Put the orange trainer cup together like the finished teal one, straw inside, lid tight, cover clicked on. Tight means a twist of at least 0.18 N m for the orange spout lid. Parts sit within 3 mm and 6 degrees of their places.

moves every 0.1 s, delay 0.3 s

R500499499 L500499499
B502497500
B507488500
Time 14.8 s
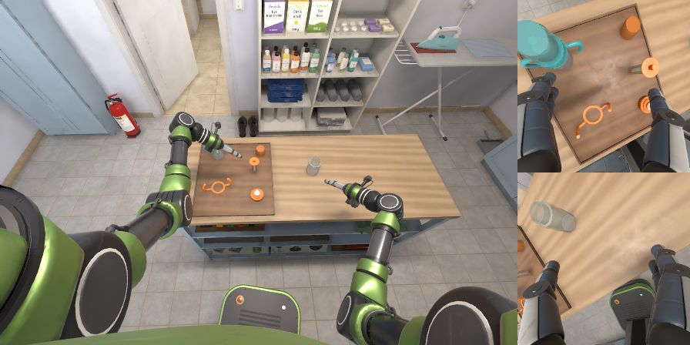C558 R587707355494587548579534449126t500425646i512574647m488574647e562657244 L462696401529591529589486456126t500575645i512426647m488426647e441639306

B514476500
B521464501
B527455501
B531448501
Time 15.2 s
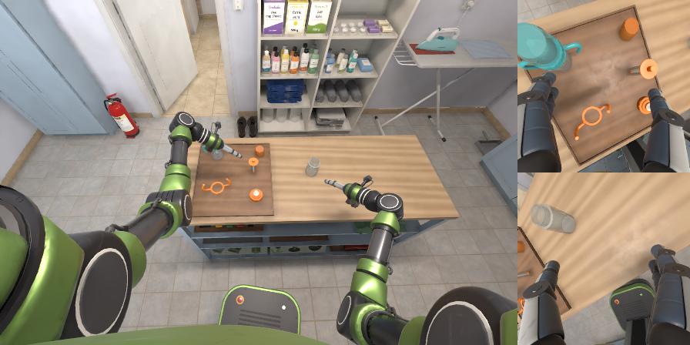C558 R588706356494587548579534449126t500425646i512574647m488574647e565657245 L463696401529591529589485456126t500575645i512426647m488426647e444639308

B533445500
L499499498 B533444500
B531446501
B528452501
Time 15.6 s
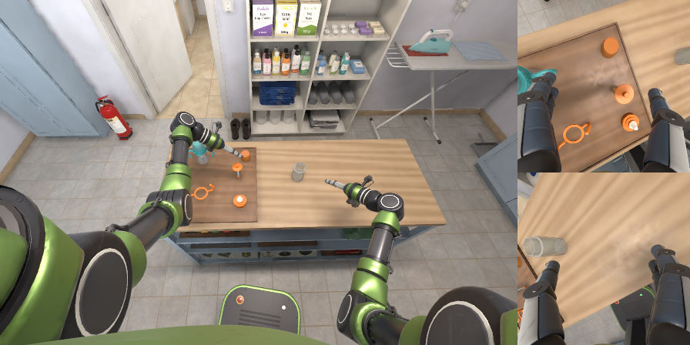C558 R587708355493587548579534449126t500425646i512574647m488574647e561657244 L462696401529591529589486456126t500575645i512426647m488426647e440639307

B524460501
B518470500
B511481500
hold
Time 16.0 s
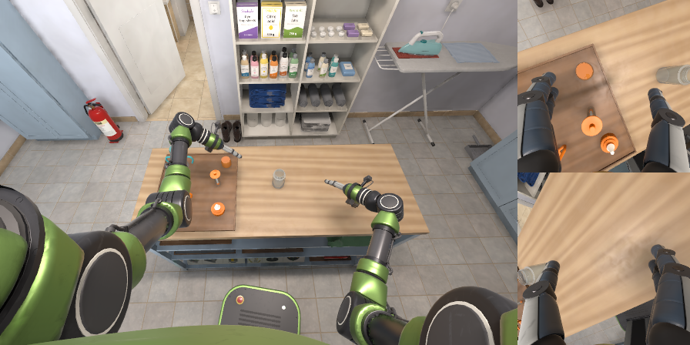C558 R586707355493587548579534449126t500425646i512574647m488574647e558657242 L461696400528591529589486456126t500575645i512426647m488426647e437640305

hold
hold
hold
hold
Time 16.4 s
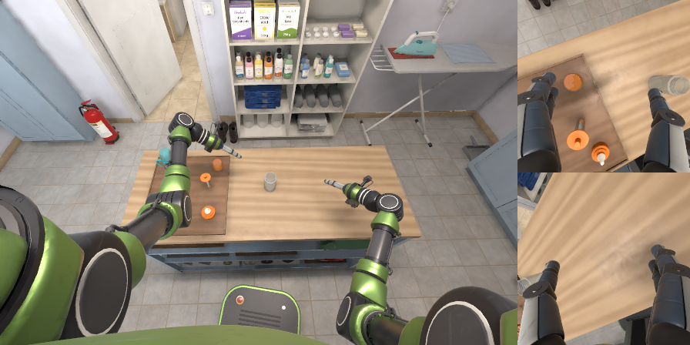C558 R585707354493587548579534449126t500425646i512574647m488574647e560657243 L461696400528591529589486456126t500575645i512426647m488426647e439640305

hold
hold
hold
hold
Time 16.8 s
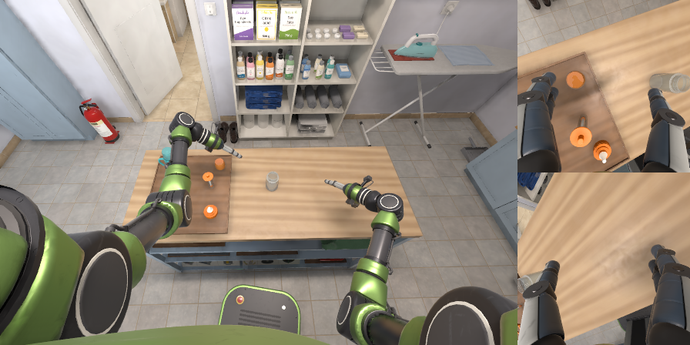C558 R587707355494587548579534449126t500425646i512574647m488574647e562657244 L462696401529591529589486456126t500575645i512426647m488426647e441639307

hold
hold
hold
R488504501507497499500t500501500i500499500m500499500 L489502490511495494500t500498500i500502500m500502500
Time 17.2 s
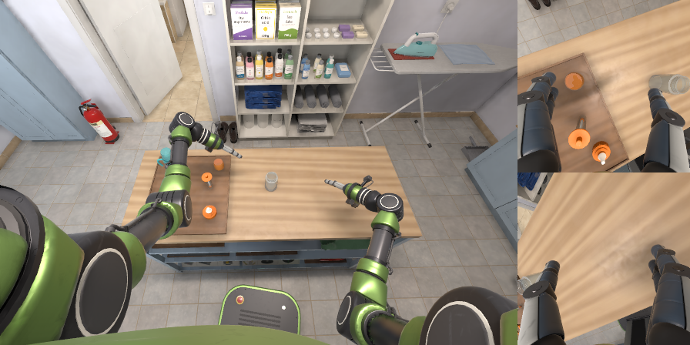C558 R587707355493587548579534449126t500425646i512574647m488574647e562657244 L462696401529591529589486456126t500575645i512426647m488426647e440639306

R474508502515494498500t500510500i500490500m500490500 L477504480522489488500t500490500i500510500m500510500
R455513502523491496500t500512500i500488500m500488500 L460504465535481483500t500488500i500512500m500512500
R443513501529489494500t500511499i500489499m500489499 L450499457543475481500t500489500i500511500m500511500
R435515501532489492500t500503500i500498500m500498500 L446499447547468481500t500489500i500511500m500511500
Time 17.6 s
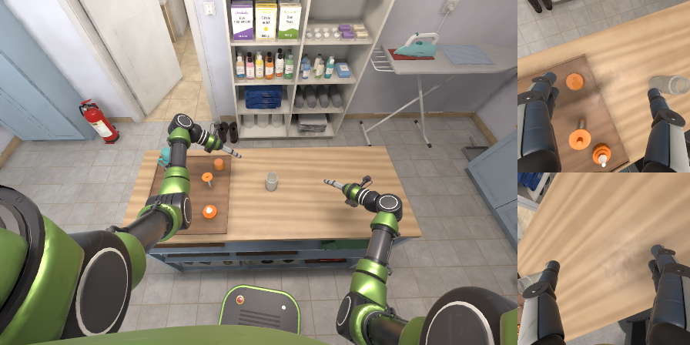C558 R583709355493584554581537454125t500428646i512570647m488570647e560657241 L459697398532586539590485459125t500572646i512430647m488430647e439645297

R432516501534489491500t500501500i500499500m500499500 L448502442548462481500t500489500i500511500m500511500
R430517501533491490500t500506501i500496501m500496501 L459512436543458483500t500489500i500511500m500511500
R430516501531492488500t500515501i500488501m500488501 L471523432535456484500t500489500i500511500m500511500
R428514500529494486500t500501500i500500499m500500499 L481535430523456486500t500489500i500511500m500511500
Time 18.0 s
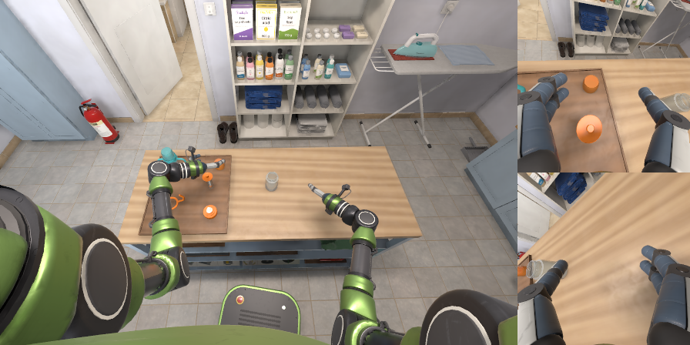C558 R566712358491565576588541475107t500437646i512562647m488562647e557658235 L445696387530553580595481477099t500559646i512443647m488443647e441655271

R426512501527495483500t500496499i500502499m500502499 L484543431512458488500t500489500i500511500m500511500
R427513505523496480500 L478548443498460492500t500489500i500512500m500512500
R431515512518498478500 L469550458486462493500t500489500i500512500m500512500
R445517518511500479500 L466540478480469495500t500497499i500502499m500502499
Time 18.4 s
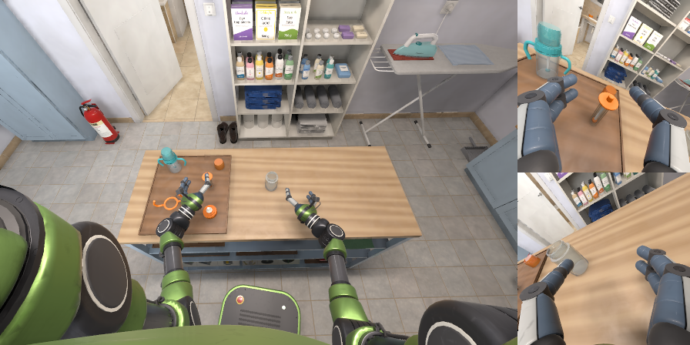C558 R537717359491532594595530499097t500443646i512557647m488557647e556658234 L433705362484514598591463520069t500543646i512458647m488458647e453657237

R462516520505501482500 L468528493481476495500t500489498i500508499m500508499
R480512516501501488500 L478514500487486497500t500498500i500501500m500501500
Lt500491498i500508499m500508499
L497500499t500500501i500501500m500501500
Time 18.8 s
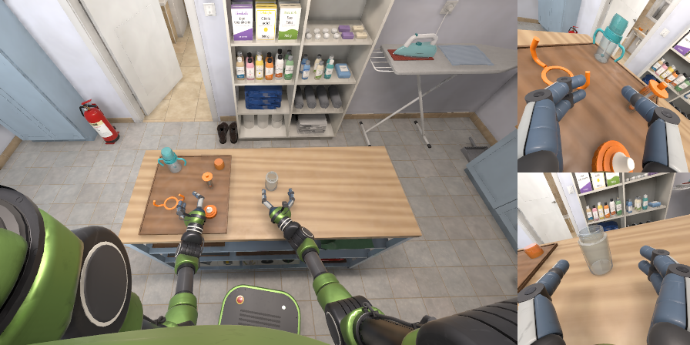C558 R518723364497517598600505502101t500440646i512558647m488558647e554657247 L422720352450532581573465559050t500534645i512467646m488467646e453655230

L500498498499499500500t500496500i500503500m500503500
Lt500503501i500499501m500499501
hold
hold
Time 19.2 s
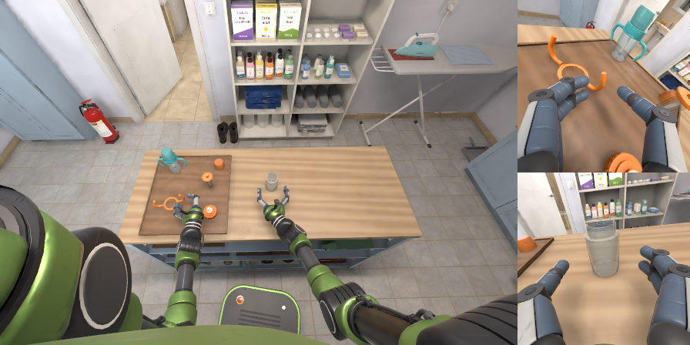C558 R516724366498517598600500502101t500440646i512558647m488558647e552656250 L419721352446538575568467565040t500529645i512471646m488471646e452655230

R500502510498500500500t500502500i500497500m500497500 L497502505t500498500i500503500m500503500
R499504520497500500500t500511500i500489500m500489500 L494505510501500500500t500489500i500511500m500511500
R499506530496500500500t500512500i500488500m500488500 L491508515t500488500i500512500m500512500
R498507532t500512500i500488500m500488500 L490510516t500498499i500503499m500503499
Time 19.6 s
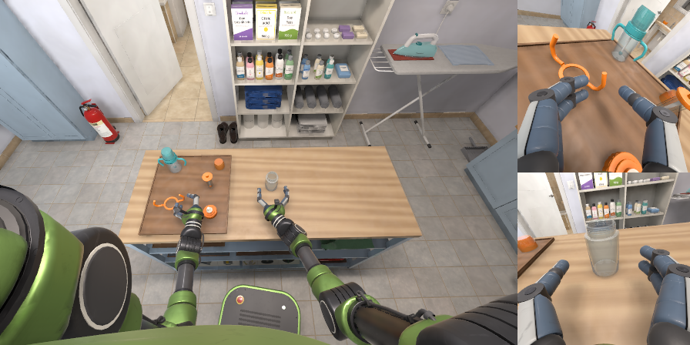C558 R516724367498518598600500502101t500440646i512558647m488558647e552657250 L419721352446538575568468566043t500530645i512471647m488471647e452655230

R499506527t500502500i500498500m500498500 L490509514t500494498i500506498m500506498
R499505519t500506500i500495500m500495500 L492507510t500498500i500502500m500502500
R500502510t500501500i500499500m500499500 Lt500493499i500506499m500506499
Rt500506500i500495500m500495500 L499501501t500491497i500507498m500507498
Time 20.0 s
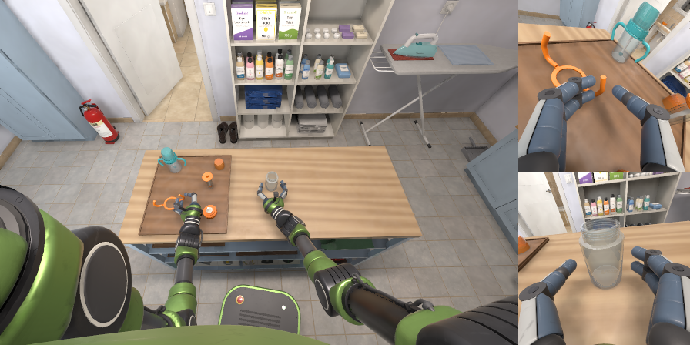C558 R515727377498521598600500502076t500453646i512546647m488546647e549652265 L415725357446538575568467565024t500521645i512480646m488480646e451657238

Rt500502500i500498500m500498500 Lt500500501i500500501m500500501
Rt500505500i500496500m500496500 Lt500500501i500500501m500500501
Rt500499500i500500501m500500501 Lt500505503i500497502m500497502
Rt500499500i500501500m500501500 Lt500503501
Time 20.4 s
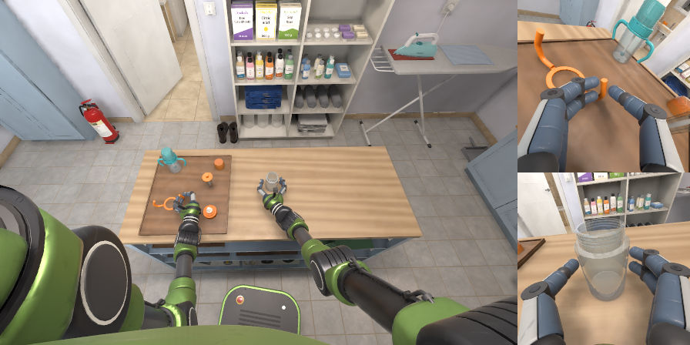C558 R515728380498521598600500502070t500456646i512543647m488543647e548650271 L414726359446538575568467565010t500513643i512486645m488486645e451657240

Ri500501500m500501500
L500499499i500499500m500499500
R501499498
hold
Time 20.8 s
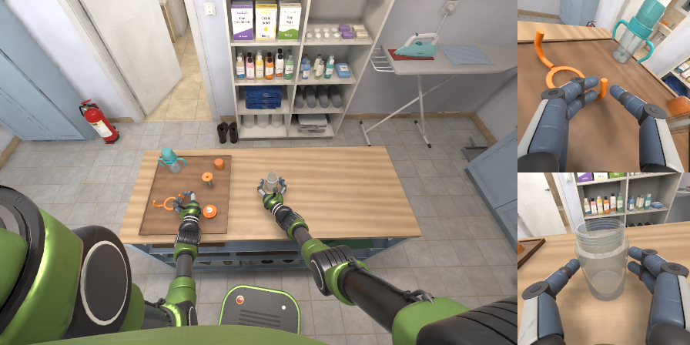C558 R515728380498521598600500502068t500457646i512542647m488542647e548650271 L414726359446538575568467566017t500518645i512484647m488484647e451657240

hold
hold
R500499499
hold
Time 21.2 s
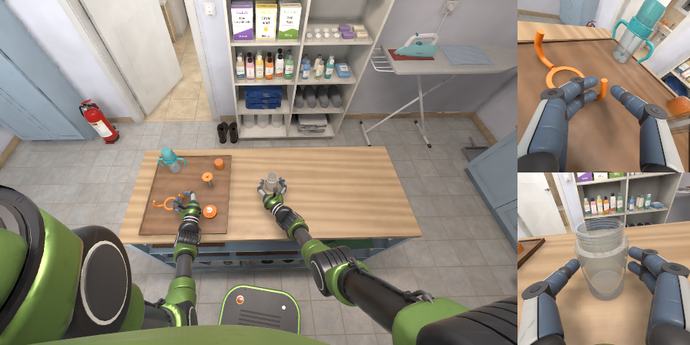C558 R515728380498521598600500502069t500457646i512542647m488542647e548650271 L414726359446538575568467565018t500518645i512483647m488483647e451657240

Rt500508500i500492500m500492500 Lt500495500i500506500m500506500
Rt500512500i500488500m500488500 L500499499
Rt500512500i500488500m500488500 Lt500495500i500506500m500506500
Rt500504500i500497500m500497500 Lt500495500i500506500m500506500
Rt500504499i500499499m500497499 L500499499t500495500i500506500m500506500
Rt500509498i500495499m500494499 Lt500499499i500502499m500502499
Rt500512497i500492498m500491498 Lt500495498i500504498m500504498
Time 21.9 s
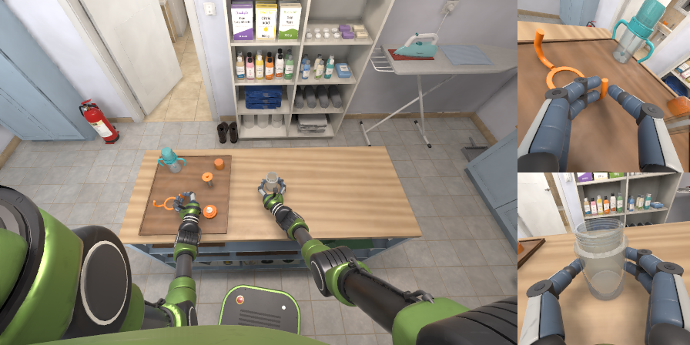C558 R515728380498521598600500502054t500464646i512534647m488535647e548650271 L414726359446538575568467565008t500513646i512489647m488488647e451657240

Rm500490498 Lt500490495i500507496m500507496
Rt500512497i500489498m500488498 Lt500487494i500509496m500509496
Rt500512498
Li500509496
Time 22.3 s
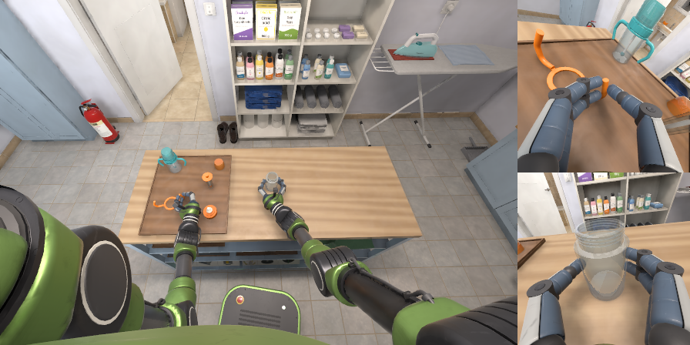C558 R515728380498521598600500502053t500465645i512535647m488536647e548650271 L414726359446538575568467566005t500513646i512490647m488490647e451657240

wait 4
L500499498
hold
hold
hold
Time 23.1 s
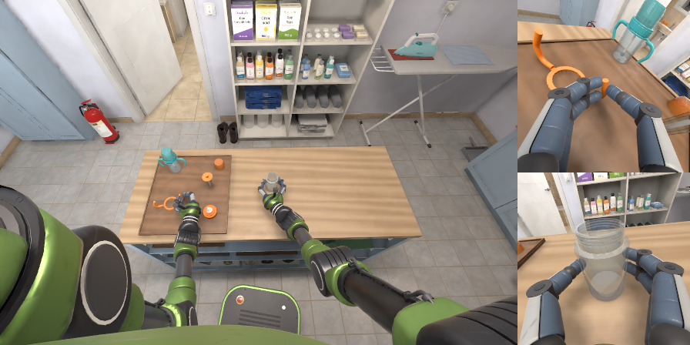C558 R515728380498521598600500502052t500465645i512534646m488535647e548650271 L414726359446538575568467566004t500511645i512491647m488491647e451657240

R499491498500499500500 L499484501501500503500
R497482497 L498468503502501507500
R490472493500496500500 L494450510506503518500
R482467487500493500500 L490442515509505529500t500490496i500511495
R473465482500489500500 L489437519512506537500t500496499i500505498m500503499
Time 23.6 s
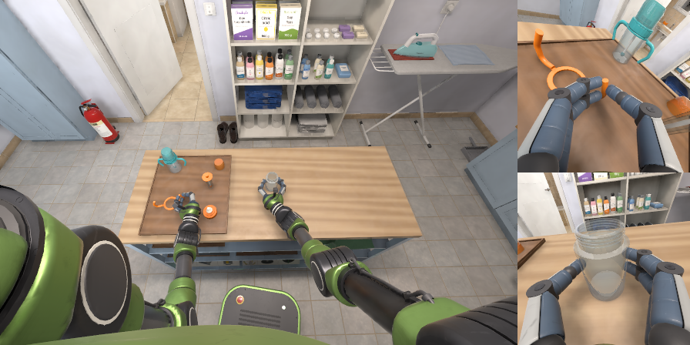C558 R515727380498522598600500502052t500465645i512534646m488535647e548651270 L414725359446537575568468566004t500511645i512490647m488491646e451657239

R468467480500487500500 L490436519513506540500t500497499i500504499m500504499
R465469480500486500500 L494439516513505540500t500504503i500498502m500499502
R475479486500489500500 L497457509510503529500t500502503i500500502m500500502
Lt500501503
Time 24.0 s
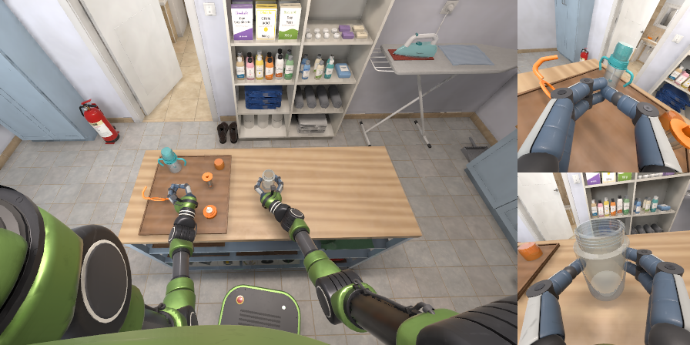C558 R509717377491522597600500509052t500465645i512534646m488535647e551655256 L411706364442514580578483560000t500504642i512496644m488496644e452657238

R497496497 Lt500501500m500501500
L501498499t500495498i500505498m500506498
Lt500490495i500509496m500509496
hold
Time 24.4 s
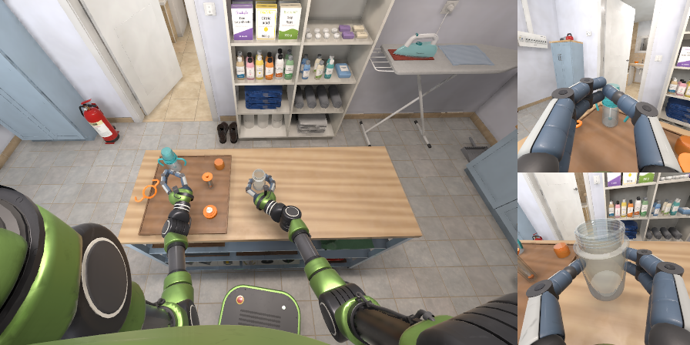C558 R500709372478523595597500523052t500465645i512534646m488535647e552657249 L409689368446483583583507556000t500507645i512495647m488495647e452657240

Lt500498499i500502499m500502499
R500501499 L500502499t500499500i500501500m500501500
R500508499e500509500 L500508499t500499500e500509500
R500517499e500518500 L500517498t500499500e500518500
R501525499e500526500 L501525498e500526500
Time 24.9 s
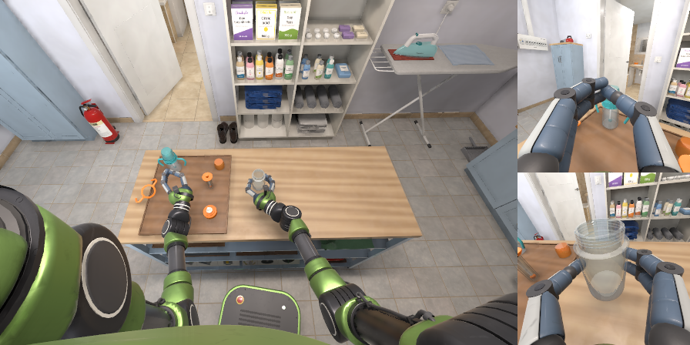C558 R500709371478522595597500523052t500465645i512534646m488535647e552657249 L409689368446483582583507556000t500505644i512497646m488497646e452657241

R501526499e500527500 L501526499e500527500
R501522499e500525499 L501522499m500501499e500524500
R500514499e500517499 L500514499e500516500
R500505499
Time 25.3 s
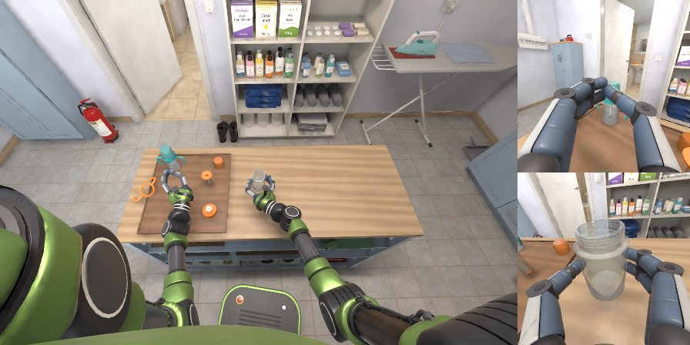C558 R500709371478522595597500523052t500465645i512534646m488535647e552658250 L409689368446483582583506556000t500506645i512497646m488497647e452658241

Lm500502499
Lt500498499
hold
hold
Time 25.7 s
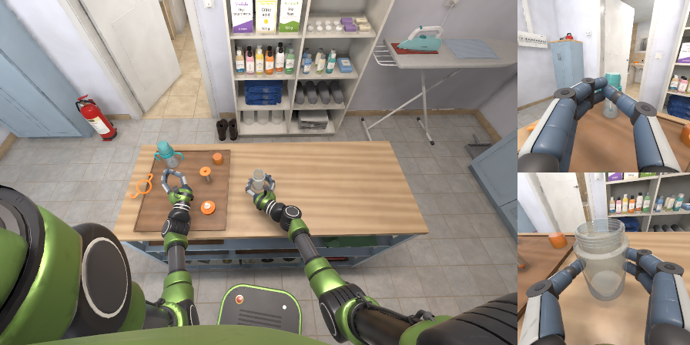C558 R500709371478522595597500523052t500465645i512534646m488535647e552657249 L409689368446483582583507556000t500506645i512497646m488497646e452657240

hold
L494493495502503512500t500499499i500501499m500501499
L486488492504506525500t500507501i500493501m500493501
L478486492505509539500t500517501i500483501m500482501
L473489494503512546500t500519501i500479500m500479500
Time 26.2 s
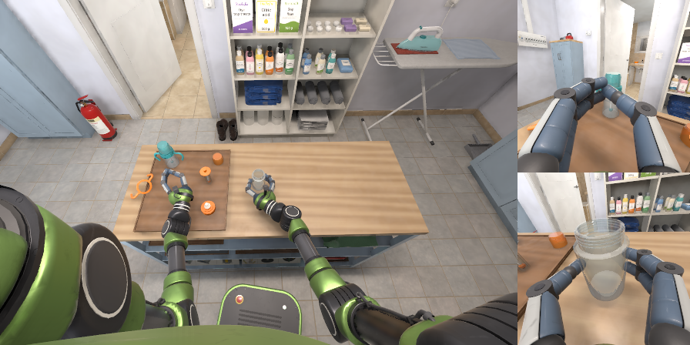C558 R500709371478522595597500523052t500465645i512534646m488535647e552657249 L409689368446483583583507555000t500505645i512497646m488497646e452657241

L469493497501515552500t500519500i500480500m500480500
L466497498498517556500
L464500500497520557500
L462502500496522557500t500502500
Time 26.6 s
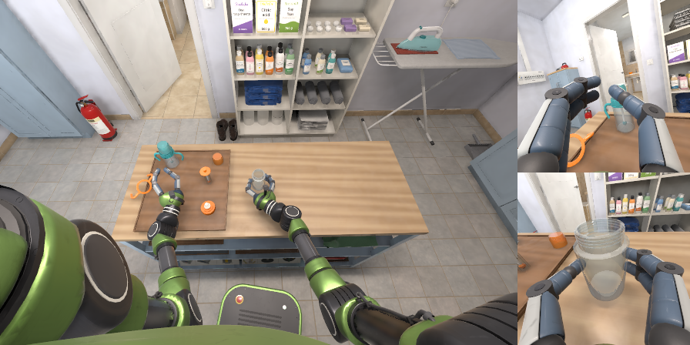C558 R500709372478522595597500523052t500465645i512534646m488535647e552657249 L402684366470459586578542547024t500522646i512481647m488480647e448658250

L461502499496524556500
L460502499496526555500
L460501499496529554500
L460501500495531553500
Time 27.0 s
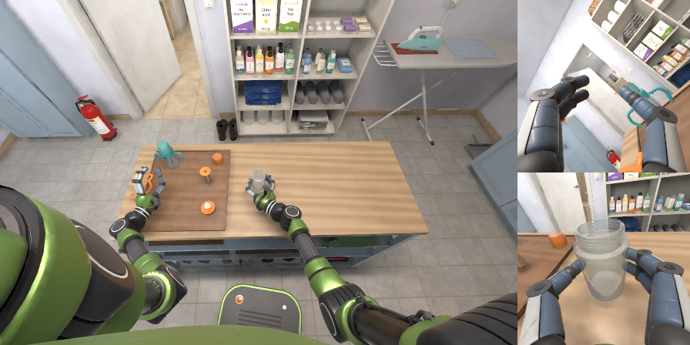C558 R500709371478522595597500523052t500465645i512534646m488535647e552657249 L393684366514456589548581532043t500531645i512471647m488471647e436657261

L459504501495532553500
L460507502494532552500
L462512503494533551500
L466516503493534549500
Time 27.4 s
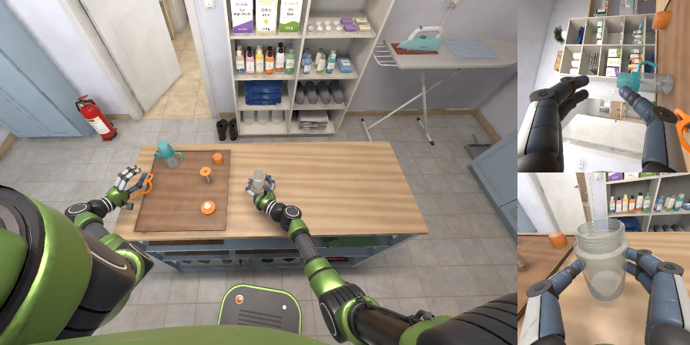C558 R500709371478522595597500523052t500465645i512534646m488535647e553657249 L379687365567491574490597521043t500531645i512471647m488471647e409646277

L471521504493533546500
L477525504493531542500
L486526503494527534500
L493524502495522525500
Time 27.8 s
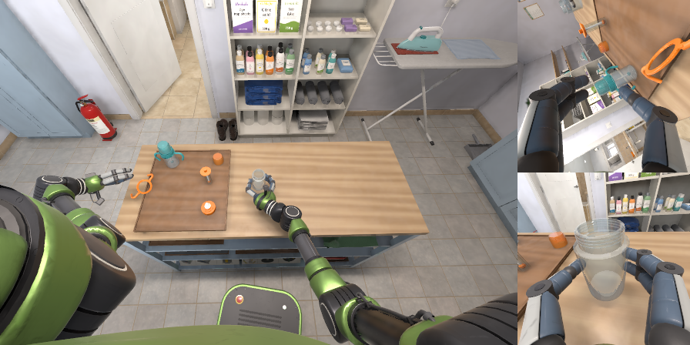C558 R500709371478522595597500523052t500465645i512534646m488535647e553657249 L366693366581542542445579528043t500531645i512471647m488471647e398634289

L499516501496514515500
hold
hold
hold
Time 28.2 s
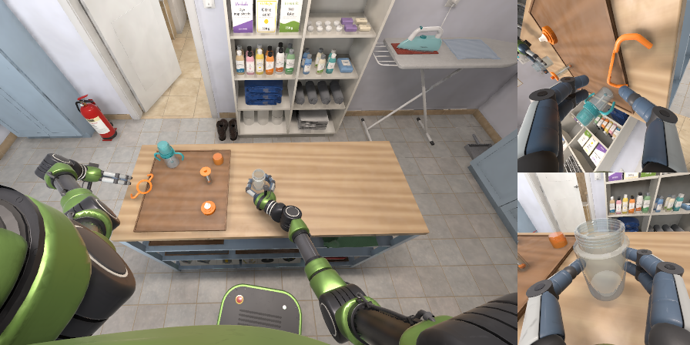C558 R500709371478522595597500523052t500465645i512534646m488535647e553657249 L360702366568572514430557544043t500531645i512471647m488471647e398629296

hold
hold
hold
L503498498
hold
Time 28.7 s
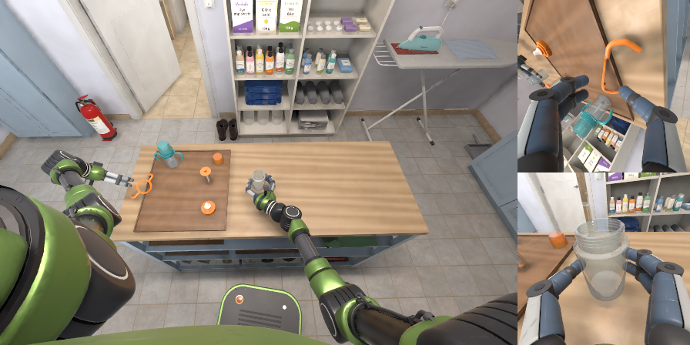C558 R500709371478522595597500523052t500465645i512534646m488535647e553657249 L360704366565575511429555545043t500531645i512471647m488471647e398630296

hold
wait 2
L506504499502499501500t500492500i500509500m500509500
L512509498503499501500t500488500i500512500m500512500
L517515498503499501500t500494500i500504500m500504500
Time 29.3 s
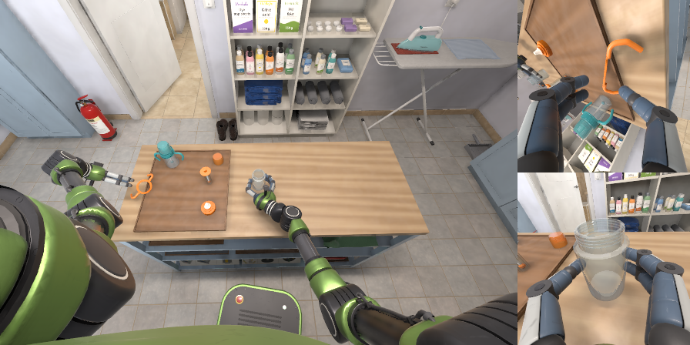C558 R500709371478522595597500523052t500465645i512534646m488535647e553657249 L360704366565575511429555545043t500531645i512471647m488471647e399630296

L517517498t500496499i500504499m500504499
L514515499502499501500t500497500i500504500m500504500
L510512500t500497499i500504499m500504499
L506506500t500493498i500506498m500506498
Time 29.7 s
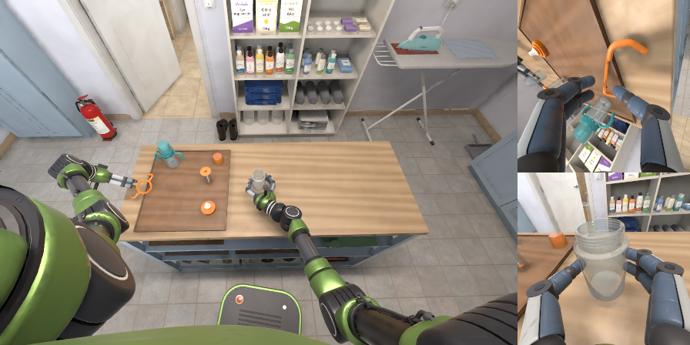C558 R500709371478522595597500523052t500465645i512534646m488535647e553657249 L365708366564576513428553546026t500522645i512479647m488479647e403635293

L503502499500500500500t500499500i500501500m500501500
Lt500498500i500502500m500502500
Lt500496499i500504499m500504499
Lt500500501i500501500m500500501
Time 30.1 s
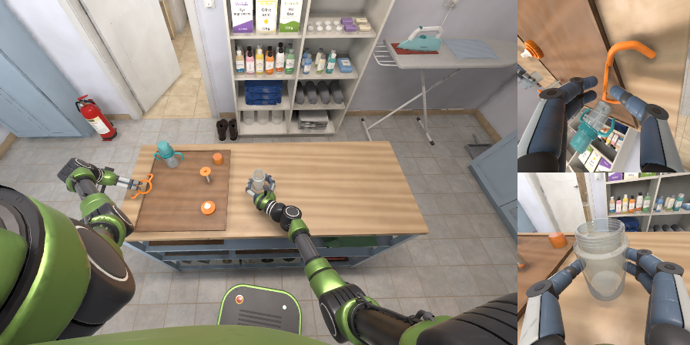C558 R500709371478522595597500523052t500465645i512534646m488535647e553657249 L367712366564576515428552546015t500516644i512484646m488484645e405636292

Lt500499501i500502501m500502501
L501499499t500499501i500502501m500502501
L500499499t500496500i500504500m500504500
Lt500496500i500505500m500505500
L500499499t500496500i500505500m500505500
Lt500496500i500504500m500505500
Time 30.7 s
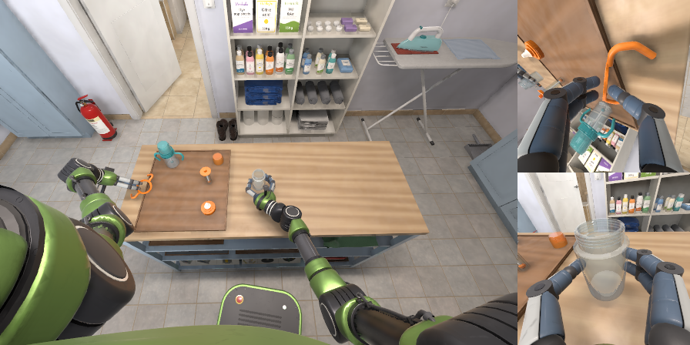C558 R500709371478522595597500523052t500465645i512534646m488535647e553657249 L367712366564576514428552546011t500515645i512487647m488487647e404636293

Lt500496500i500505500m500505500
Lt500500499i500501500m500501500
Lt500496498i500504498m500503498
Lt500491495i500507496m500506496
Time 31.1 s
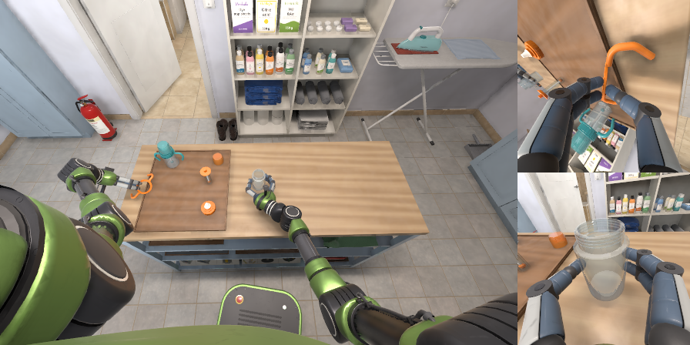C558 R500709371478522595597500523052t500465645i512534646m488535647e553657249 L367712366564576514428552546002t500510645i512492647m488492647e404636293

Lt500489495i500508496m500508496
hold
hold
L501484499
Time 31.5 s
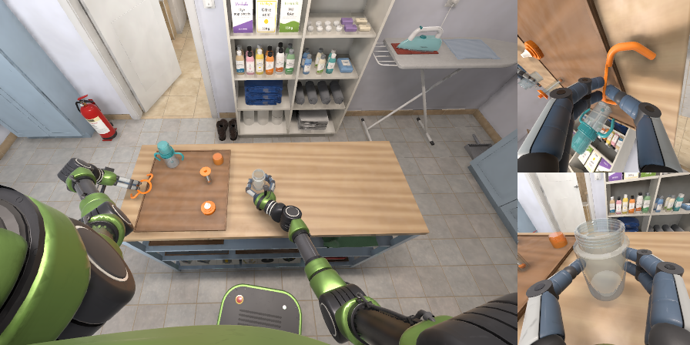C558 R500709371478522595597500523052t500465645i512534646m488535647e553657249 L367712366564576514428552546000t500510644i512493646m488493646e404636293

L503470499500500502500
L510467498500498509500
L520473496500495518500
L530483495501493526500
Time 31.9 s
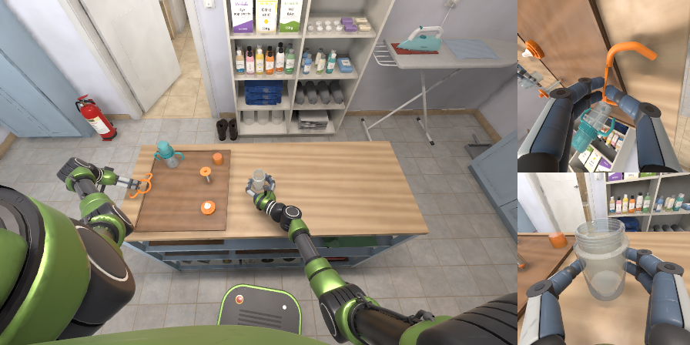C558 R500709371478522595597500523052t500465645i512534646m488535647e553657249 L367710366564576514428552546000t500509644i512493646m488493646e404636293

L536491495501491532500
L539497495501491536500
L540500495501490537500
L540501495501490538500
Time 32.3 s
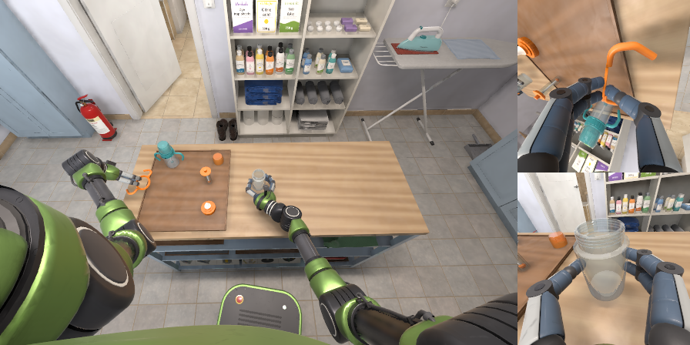C558 R500709371478522595597500523052t500465645i512534646m488535647e553657249 L374701366540590518413530540000t500509644i512493646m488493646e423649282

L540502495501490538500
L540503495501490539500
L540503496501490539500
L540503496501490539500
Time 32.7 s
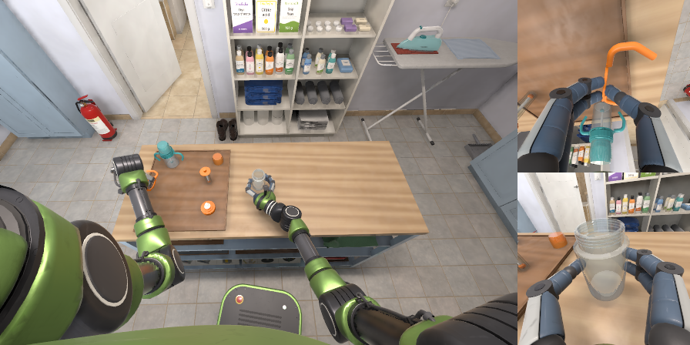C558 R500709371478522595597500523052t500465645i512534646m488535647e552657249 L386702364495598521405488529000t500509644i512493646m488493646e440656268

L539504497501491538500
L537507496501491537500
L535511497501491536500
L529516497501493529500
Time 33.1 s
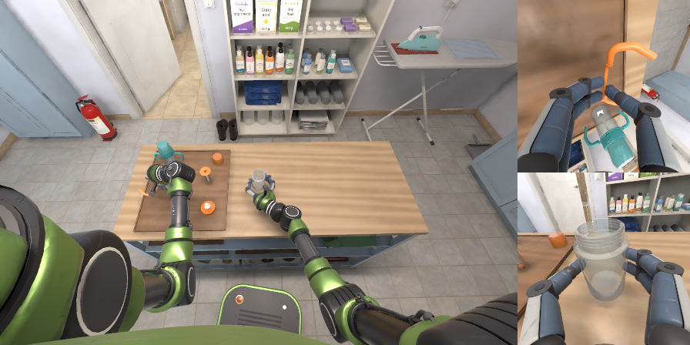C558 R500709371478522595597500523052t500465645i512534646m488535647e552657249 L399703363449584518417447517000t500509644i512493646m488493646e447657264

L518521498501496518500
L508526499500498508500
L502527499500499502500
L500522498
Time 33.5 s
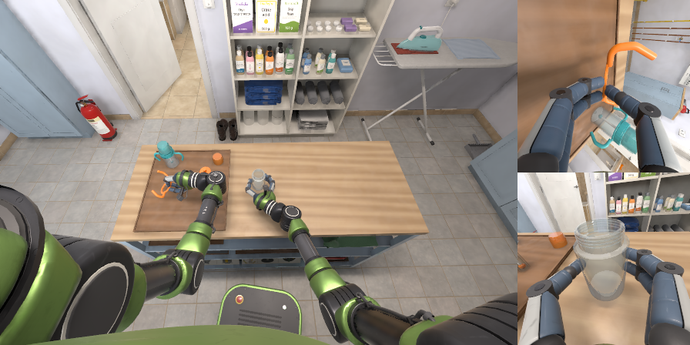C558 R500709371478522595597500523052t500465645i512534646m488535647e552657249 L408707362423562514439421511000t500509644i512493646m488493646e450656271

hold
hold
hold
hold
